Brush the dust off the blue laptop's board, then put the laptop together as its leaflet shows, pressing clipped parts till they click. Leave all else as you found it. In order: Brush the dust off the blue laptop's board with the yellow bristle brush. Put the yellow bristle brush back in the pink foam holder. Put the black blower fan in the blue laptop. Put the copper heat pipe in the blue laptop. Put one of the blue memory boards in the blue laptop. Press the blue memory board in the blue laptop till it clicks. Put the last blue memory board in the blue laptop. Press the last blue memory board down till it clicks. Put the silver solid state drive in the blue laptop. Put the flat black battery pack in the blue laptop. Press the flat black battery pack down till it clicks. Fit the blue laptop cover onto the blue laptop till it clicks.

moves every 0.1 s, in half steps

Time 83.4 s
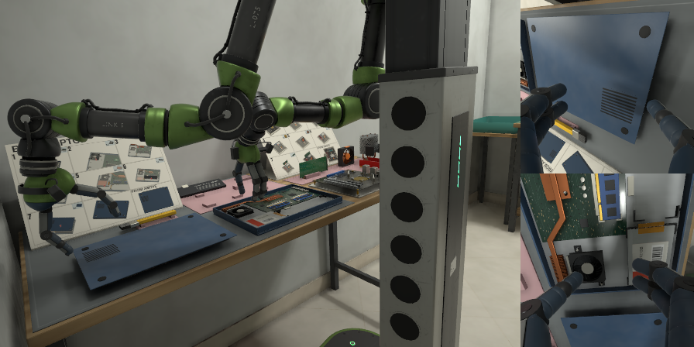C514 R484568476498600502559503419059t500462646i512538647m488538647e574514496 L404562412538588528430548447096t500557645i512444646m488445646e480509419

R434496611510500508500
R434496611510500508500
R434496611510500508500
R434496611509502506500
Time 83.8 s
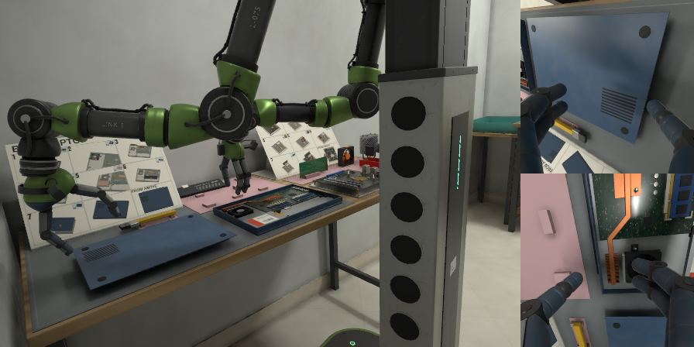C514 R471567495494600507559509420058t500462646i512537647m488537647e570513498 L404562412538588528430548447096t500557645i512444646m488445646e480509419

R434496611509502506500
R434496611510502508500
R434496611510500508500
R434496609510500508500
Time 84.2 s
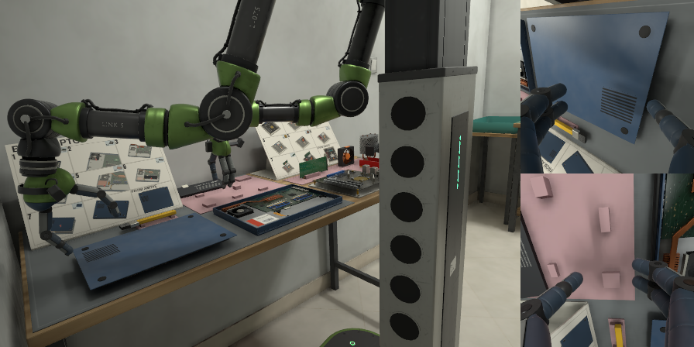C514 R459567514491599512558515420058t500462646i512537647m488537647e562511501 L404562412538588528430548447096t500557645i512444646m488445646e480509419

R434496609509500506500
R434496609510500508500
R434496611510500508500
R434496611510502508500
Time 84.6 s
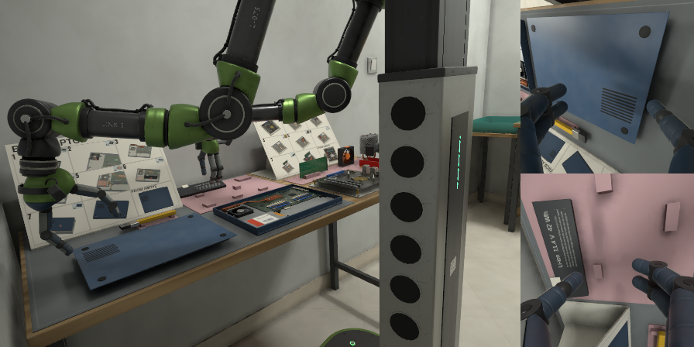C514 R448567531487598516557521421058t500462646i512537647m488537647e552507505 L404562412538588528430548447096t500557645i512444646m488445646e481509419

R436496608509502506500
R447500592509502506500
R461506569507500505500
R477506539
